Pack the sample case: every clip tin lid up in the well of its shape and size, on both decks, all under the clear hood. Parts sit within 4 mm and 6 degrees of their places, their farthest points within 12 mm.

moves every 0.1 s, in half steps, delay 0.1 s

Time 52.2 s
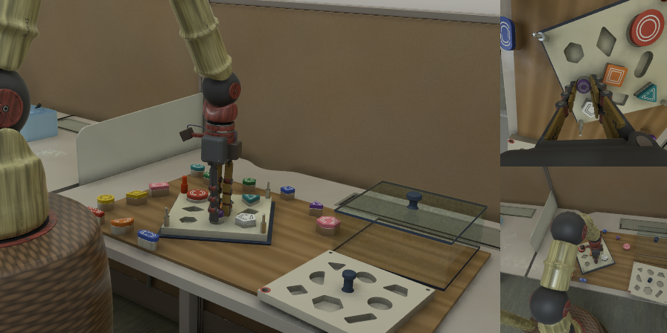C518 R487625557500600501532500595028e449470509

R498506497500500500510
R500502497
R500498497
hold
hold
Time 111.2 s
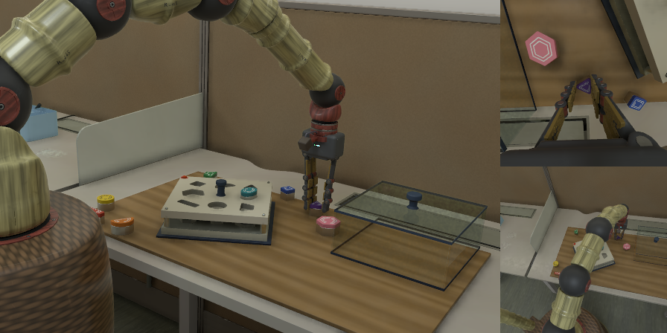C518 R547628586500600500418500558029e480505524

hold
R499496498500500500494
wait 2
R498486497
R495474496
R482456498
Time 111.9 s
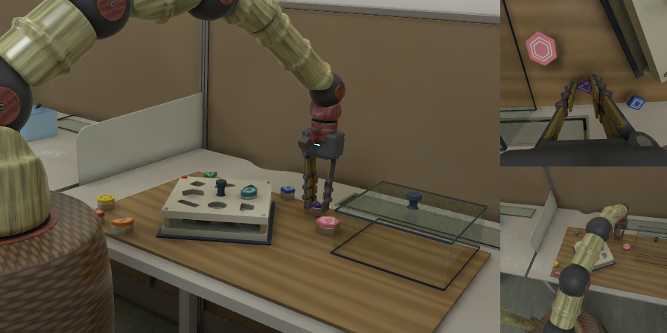C518 R547627586500600500418500558029e480505524

R466442500
R445434502500498500500
R431434503
R422448501
R421462502500498503500
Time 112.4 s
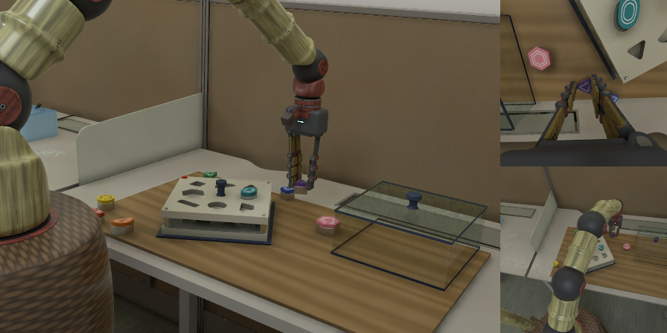C518 R535613586501600501418501557029e472491522

R421480502
R422490504
R421496502
R425496502498498501500
R438498500
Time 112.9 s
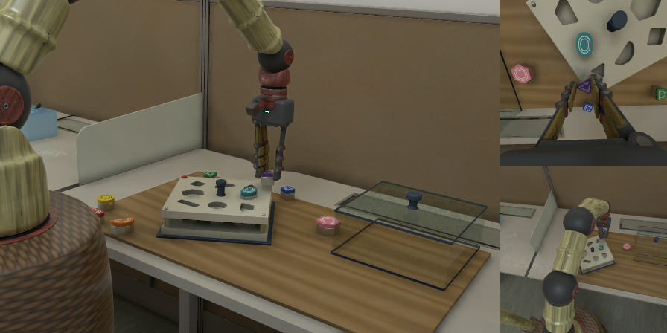C518 R514610588500600500417500556029e460480521

R457500501
R476502500
R489502498
hold
hold
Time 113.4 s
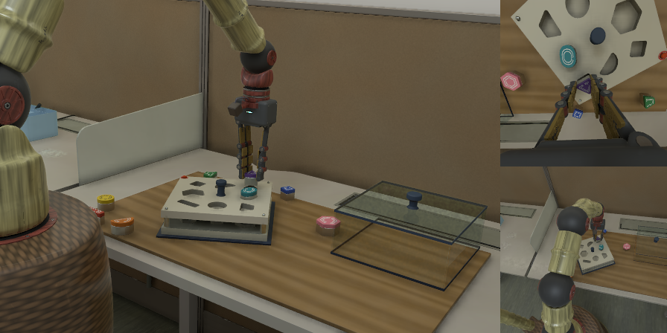C518 R506611588500600500417500556029e456478521

hold
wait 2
R500500497
R500506497
R500508497
R499508498
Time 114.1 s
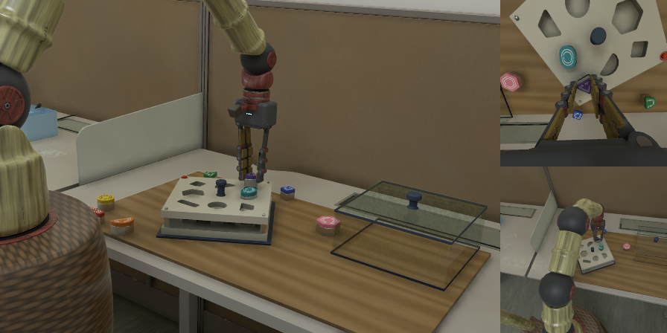C518 R506613588500600499417500556029e456479522

R499506498
R499508496
R500506497
R500506497502500499510
R499504498502500499509
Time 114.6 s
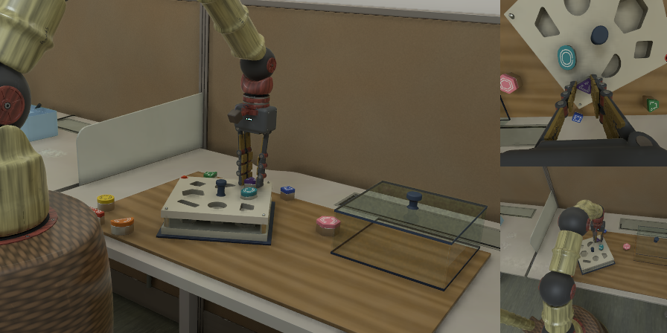C518 R506615588500600500417500556029e457480522

R498502497
hold
hold
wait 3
R500488497
R500480497
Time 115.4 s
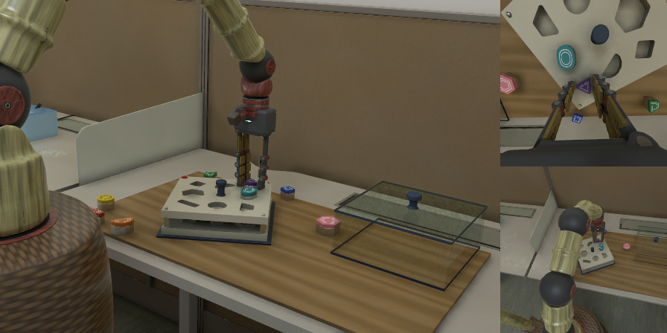C518 R506616588500600500417500556038e457480522

R500468497
R500466500500500500505
R514472512500506500500
R527484525500514500500
R544496542500522500500
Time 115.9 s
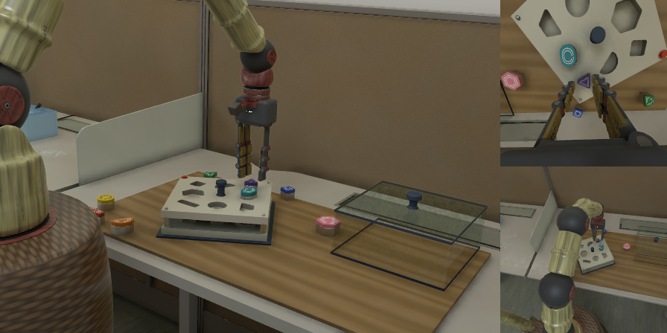C518 R507610589501600500418500557038e456478522

R555506554500528500500
R562520559500532500500
R562532559502532499500
R559540556502530499500
R553540551502528499500
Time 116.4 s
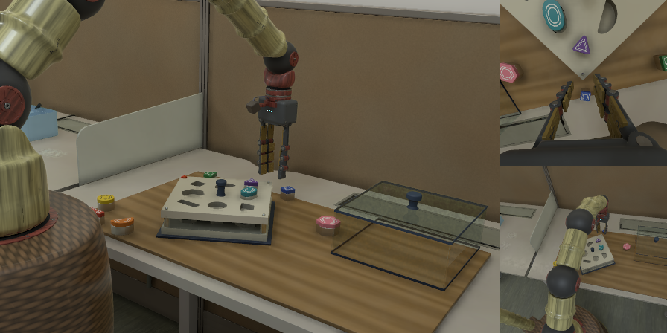C518 R521614603500600499434500575043e464493531

R537532535502520499500
R521520519503512498500
R509506506
R502498499
hold
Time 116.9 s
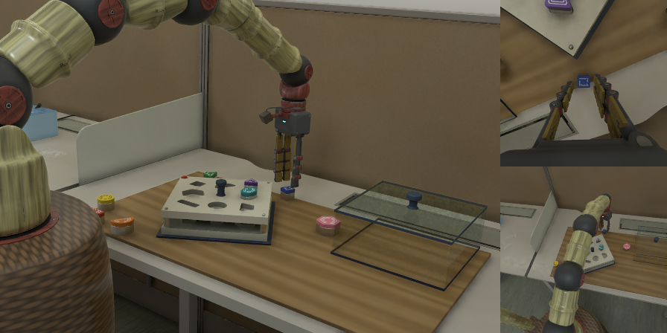C518 R530621612500600500447500585043e470508536

hold
R498506497
R498514497
R498520497
R500520497
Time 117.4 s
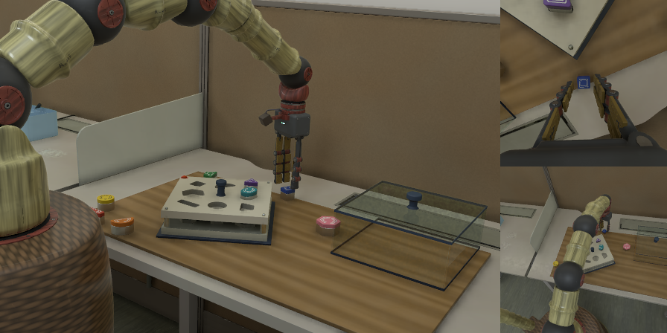C518 R530624612500600500446500584043e470510537

R500516497
R500510497500500500481
R498504497
R498502497
hold
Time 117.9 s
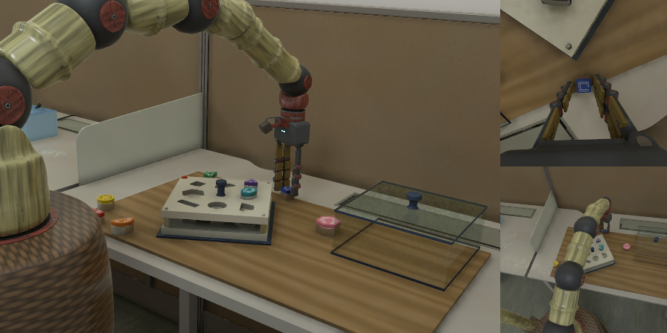C518 R530628612500600500446500584043e471512537

hold
hold
hold
hold
R499494498500500500493
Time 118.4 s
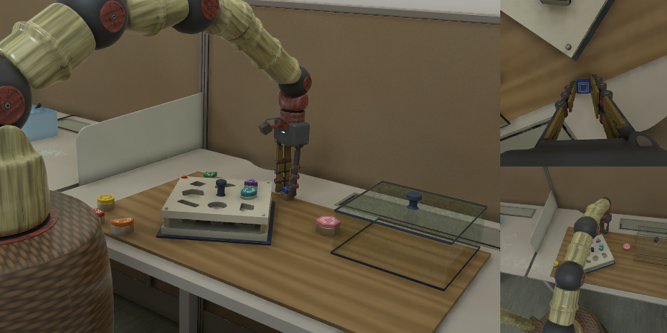C518 R530628612500600500446500584029e471512537

R500494497500500500504
hold
R499496496
R498496497
hold
hold
R498496497
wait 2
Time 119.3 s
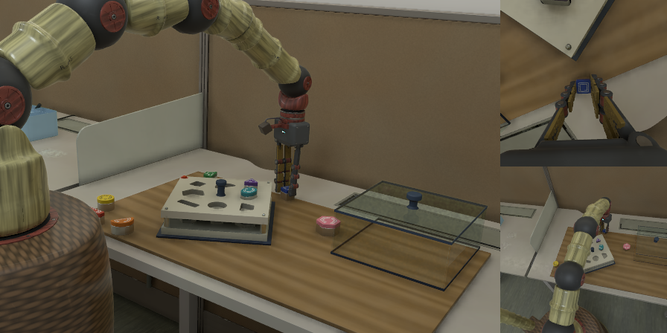C518 R530628612500600500446500584029e471512537

hold
R498486497
R498474497
R499454498
R497442495
R484434492501498502500
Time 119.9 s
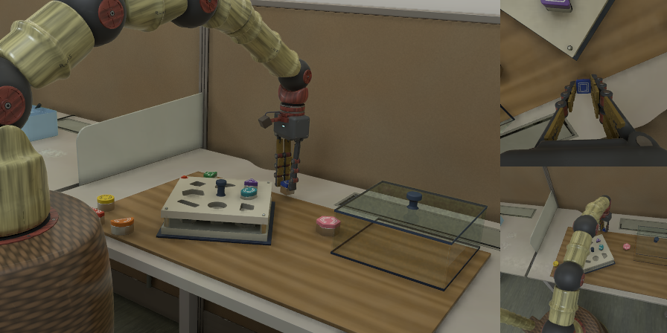C518 R530623612500600500446500584029e470509537

R467438484501494502500
R442446477500488500500
R420458471500482500500
R404478465498480501500
R402490462498480501500
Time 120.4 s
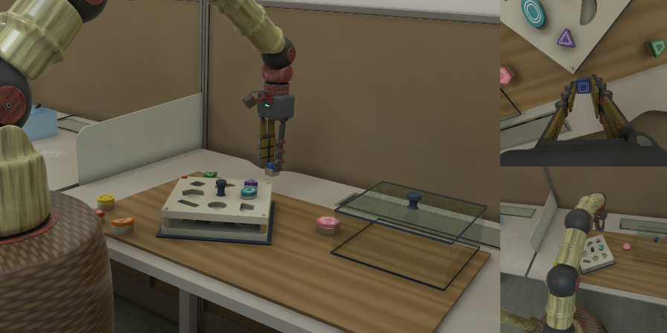C518 R516610607501600501438500579029e462492532

R399496461498480501500
R402496462498480501500
R399496461498480501500
R399496461498478501500
R403496463500480503500
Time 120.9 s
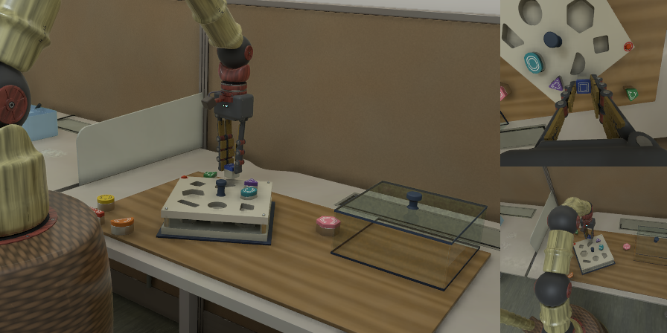C518 R490610598501600500425501566029e449478526

R412496466500482503500
R433500474501486502500
R455502481500490500500
R477502489
hold
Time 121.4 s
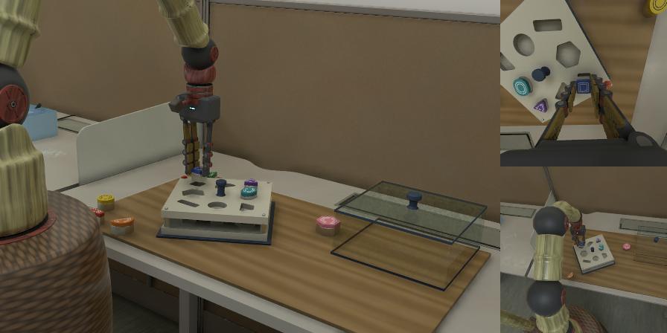C518 R472611591501600500417500556029e438470521

R500500497
R500498497
hold
hold
hold
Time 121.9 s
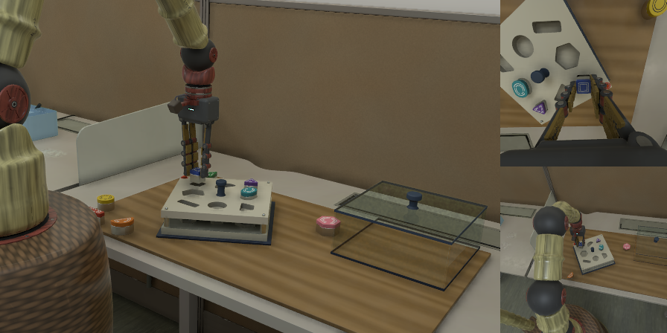C518 R472611591500600500417500556029e438470521

R499500498
R499506498
R500508497
R500508497
R500506497
R498508497
